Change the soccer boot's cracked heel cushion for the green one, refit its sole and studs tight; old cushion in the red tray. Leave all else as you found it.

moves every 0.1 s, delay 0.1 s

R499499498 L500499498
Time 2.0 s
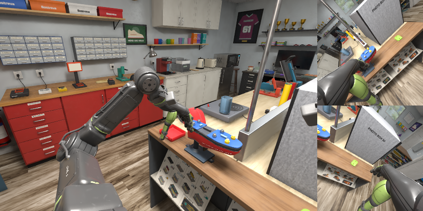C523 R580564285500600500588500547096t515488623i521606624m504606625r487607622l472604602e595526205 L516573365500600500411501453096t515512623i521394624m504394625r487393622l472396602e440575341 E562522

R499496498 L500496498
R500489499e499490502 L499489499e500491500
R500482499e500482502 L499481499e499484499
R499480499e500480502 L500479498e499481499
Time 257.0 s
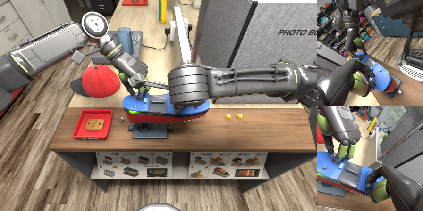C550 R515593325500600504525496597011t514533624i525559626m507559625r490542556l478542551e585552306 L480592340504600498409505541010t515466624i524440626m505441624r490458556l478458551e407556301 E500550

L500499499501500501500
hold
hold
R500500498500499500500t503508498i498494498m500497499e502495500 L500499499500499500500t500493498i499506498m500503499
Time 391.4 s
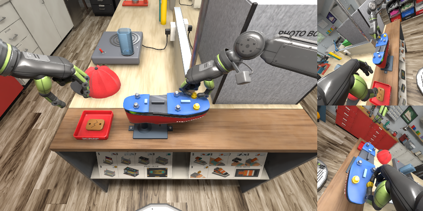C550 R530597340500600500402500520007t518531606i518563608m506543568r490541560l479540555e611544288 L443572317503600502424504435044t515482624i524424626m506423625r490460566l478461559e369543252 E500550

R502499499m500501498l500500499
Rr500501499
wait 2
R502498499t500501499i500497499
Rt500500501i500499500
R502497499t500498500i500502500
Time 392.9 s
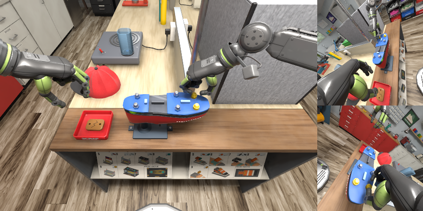C550 R530592337500600500401500516011t518528606i518566608m506544570r490542562l478541556e612543287 L443572317503600502424504435044t515482624i524424626m506423625r490460566l478461559e369543252 E500550

R500503482500491500500l500500502
R500503491r500500502
R500501496r500499501
R501500498500499500500r500499501
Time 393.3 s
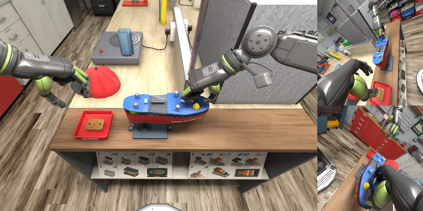C550 R530592328500600500400500500012t518528607i518566608m506544574r490542565l479539559e614543285 L443572317503600503424504435044t515482624i524424626m506423625r490460566l478461559e369543252 E500550

hold
Rr500499501
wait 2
R500499500t500505500i500495500
R500500500500499501500
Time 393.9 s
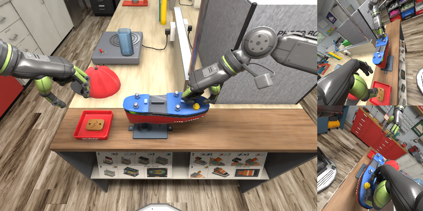C550 R530593327500600500400500499012t518528607i518566608m506544574r490540566l478539559e614543285 L443572317503600502424504435044t515482624i524424626m506423625r490460566l478461559e369543252 E500550

R500500499500498501500i500495500
R500500499500498500500i501495500
Rt500501500i501495500
R501500499500499500500t500502500i501495500
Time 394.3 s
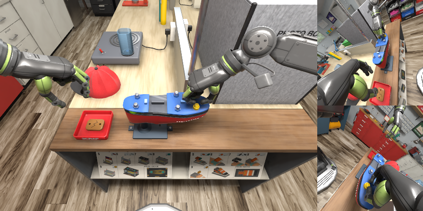C550 R530593327500600500400500497004t518533607i518560608m507544574r490540566l478539559e614543285 L443572317503600502424504435044t515482624i524424626m506423625r490460566l478461559e369543252 E500550

R501500498500500500500t500503500i500495500
R501500498500502500500t500503500i500495500
R501500499500503500500t500503500i500495500
R500500499t500503500
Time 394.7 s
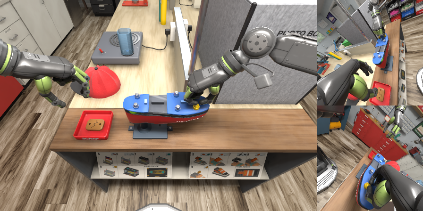C550 R530593327500600500400500497000t518536607i519554608m507544574r490540566l478539559e614544285 L443572317503600502424504435044t515482624i524424626m506423625r490460566l478461559e369543252 E500550

R500502499t500503500
R500504499t500504499
R501507499t500505499
R501509499t501508495i502492495m500500499r500500499
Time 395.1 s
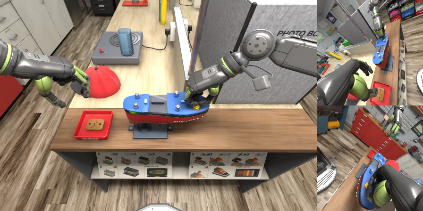C550 R530594327500600500400500499000t518538607i519551608m507544574r490540566l478539559e614544285 L443572317503600502424504435044t515482624i524424626m506423625r490460566l478461559e369543252 E500550

R501513499t503518488i504483488m500500497r500500497l501500498
R502516499t505526479i506476479
R502517499m500500497r500500497l501500497
R503518499m500500497r500500497
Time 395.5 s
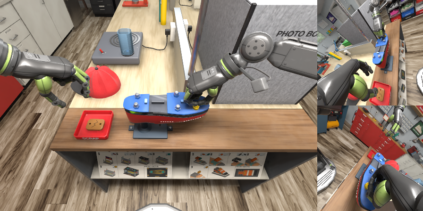C550 R530595328499600501400499499000t518540605i520551606m507544572r490540564l479539558e614545286 L443572317503600503424504435044t515482624i524424626m506423625r490460566l478461559e369543253 E500550

R503519499m500500497r500500497l501500498
R502518499m500500497r500500497l500500498
R502513499m500500497r500500497l500500498
R503508498m500500497l500500498
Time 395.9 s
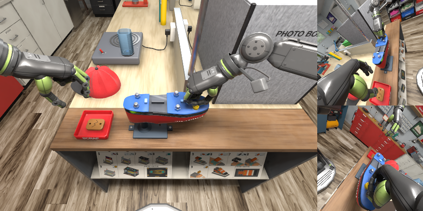C550 R530595329498600501400498499000t518541604i520551605m507544568r490540561l479539555e614545286 L443572317503600503424504435044t515482624i524424626m506423625r490460566l478461559e369543253 E500550

R502504499m500500497r500501497l500501498
R502500499m500500497l500501498
R502499498t505526479m500501498
Ri506475478r500501499l500501499
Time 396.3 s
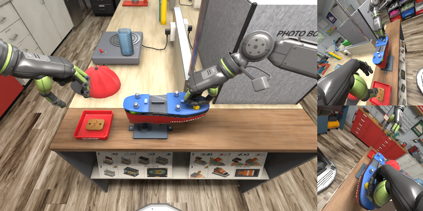C550 R530595328499600500400499499000t518541605i520551606m507544565r490540558l479540553e614545286 L443572317503600502424504435044t515482624i524424626m506423625r490460566l478461559e369543252 E500550

hold
Rt505526478r500502499l500501499
Rt505525478i506476478
R501498499t504518487i504483486m500499502r500500501l500500501
R501496499t501502496i500500496m500500506r500498506l501499503
R501495499t500488501i498513501m499499510l501498507
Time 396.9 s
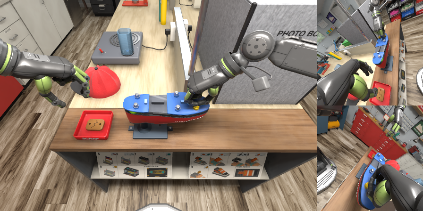C550 R530594327500600500400500499000t517542606i519551607m507545563r490542556l478542551e614545285 L443572317503600502424504435044t515482624i524424626m506423625r490460566l478461559e369543252 E500550

R500496499t500486502i498514501l500498504
Rr500500502
R500500499t500495501m500500502r500500502l500500502
R501502499
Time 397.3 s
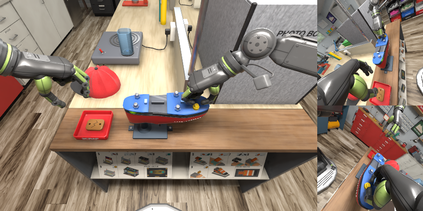C550 R530593327500600500400500499009t517530607i518564607m506544573r490540562l478539556e614544285 L443572317503600502424504435044t515482624i524424626m506423625r490460566l478461559e369543252 E500550

R501504499t500500499r500500502e501498499
R501506499r500500502l500500502
R500508499
R500509499
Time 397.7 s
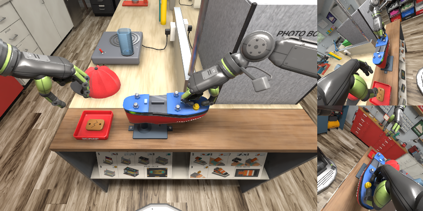C550 R530595327500600500400500499011t517529606i517565607m506544574r491540565l478539559e614544285 L443572317503600502424504435044t515482624i524424626m506423625r490460566l478461559e369543252 E500550

R500506499l501500500
R501503499
Rr500500501
hold
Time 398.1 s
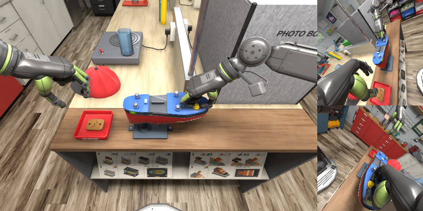C550 R530598327500600500400500499011t517529606i517565607m506544574r491540565l479539560e614545285 L443572317503600502424504435044t515482624i524424626m506423625r490460566l478461559e369543252 E500550

R500499499
Rt500505500i501495500
hold
R501499499500499500500i500498500
Rt500498500
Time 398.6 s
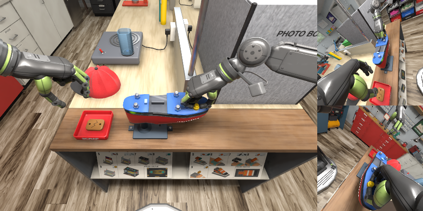C550 R530598327500600500400500499006t517532606i518563608m506544574r491540566l479539559e614546285 L443572317503600502424504435044t515482624i524424626m506423625r490460566l478461559e369543252 E500550

R501500499500499500500t500500499i500497498m500500499r500500498l500500499
Rt500501499i501495498m500500497r500500497l500500497
hold
R501499499500501500500i500497499m500500497r500500497l500500497
R501499499500502500500i500497499m500500497r499500497
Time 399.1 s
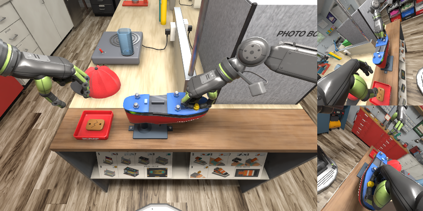C550 R530599327500600500400500497007t517532606i518563607m506544572r491540564l479540558e614546286 L443572317503600502424504435044t515482624i524424626m506423625r490460566l478461559e369543252 E500550

R501498499t500502499m500500497l500500498
R501497499i501496499m500500497r500501497l500501498
R501496499t501503499m500500497
R501496499i501495498r500501498l500501498
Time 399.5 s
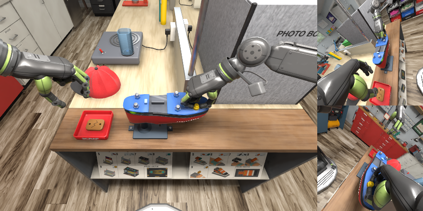C550 R530598327500600500400500499006t517532606i518563608m506544568r490540560l478540555e614545286 L443572317503600502424504435044t515482624i524424626m506423625r490460566l478461559e369543252 E500550

Rm500501498
Rt500503499r499501499
Rr500501499
Rm500500499
Ri501495498
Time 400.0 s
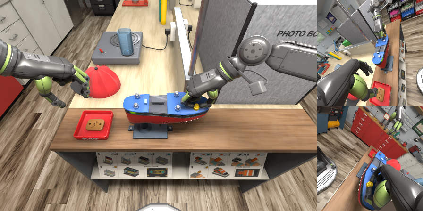C550 R530598327500600500400500499006t518532606i518562608m506545565r490542558l478541553e614545285 L443572317503600502424504435044t515482624i524424626m506423625r490460566l478461559e369543252 E500550

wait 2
R501498499t500502499i500498499
R501497499t500500499i499500500
Rt500498500i500502500
R501497499t500495502i500505500
R501497499t499489501i499510500m500500503r500500502l500500502
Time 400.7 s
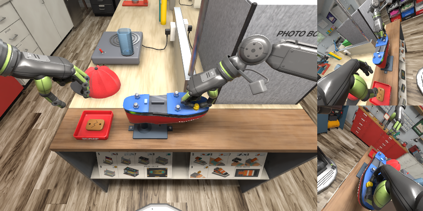C550 R530597327500600500400500499007t518532606i518562608m506544564r490542558l478541553e614545285 L443572317503600502424504435044t515482624i524424626m506423625r490460566l478461559e369543252 E500550

R501495498t497488500i498513499m500499506r500499505l500500503
R503487497500502500500t498491499m500500506r500500504l500500503
R508477495500507500500m500500506r500500503
R522469488501518501500i500501500m500500504r500500502l500500502
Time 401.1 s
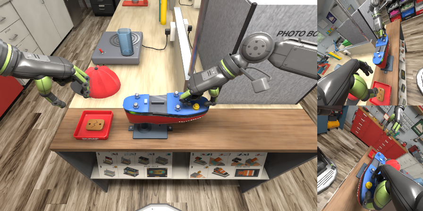C550 R531594327500600500400500500025t516519607i516575607m506544570r490541562l478541555e614544285 L443572317503600502424504435044t515482624i524424626m506423625r490460566l478461559e369543252 E500550

R536465481501529502500
R542466477501534502500r500500502
R541469477500534502500m500500501r500500502l500500501
R532477483500528502500
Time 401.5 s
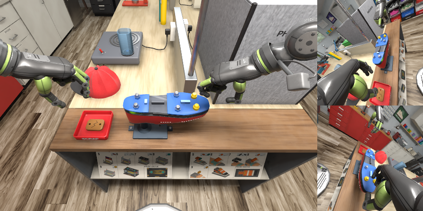C550 R544581321498600502407498537027t516518606i516576607m506544574r490541564l478541557e626541266 L443572317503600502424504435044t515482624i524424626m506423625r490460566l478461559e369543252 E500550

R521485489500519501500r500499501
R510492495499509500500l501498502
R503497499
R500499499l501499501
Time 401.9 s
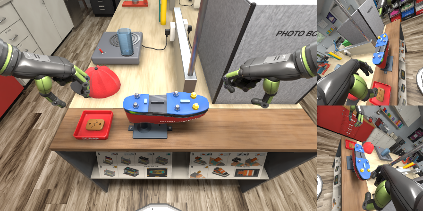C550 R553574316497600503422496563027t516518606i516576607m506544574r490541566l478541558e631542253 L443572317503600503424504435044t515482624i524424626m506423625r490460566l478461559e368543253 E500550

R500499499500500499500
hold
hold
hold
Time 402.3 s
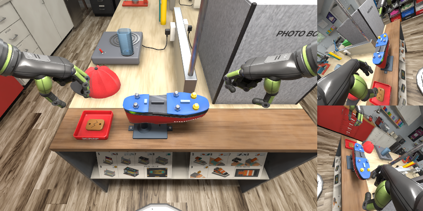C550 R554573316498600502423497564027t516518606i516576607m506544574r490540566l479539559e631542253 L443572317503600502424504435044t515482624i524424626m506423625r490460566l478461559e369543252 E500550

hold
hold
hold
hold
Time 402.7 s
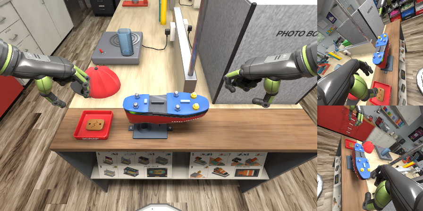C550 R554573316498600502423497563027t516518606i516576607m506544574r490540566l479539559e631542253 L443572317503600502424504435044t515482624i524424626m506423625r490460566l478461559e369543252 E500550

hold
hold
hold
hold
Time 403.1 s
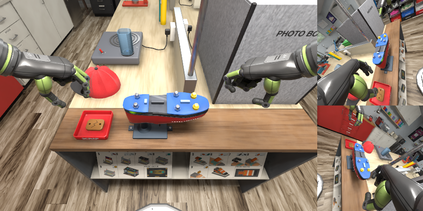C550 R554573316498600502423497563027t516518606i516576607m506544574r490540566l479539559e631542253 L443572317503600502424504435044t515482624i524424626m506423625r490460566l478461559e369543252 E500550

done
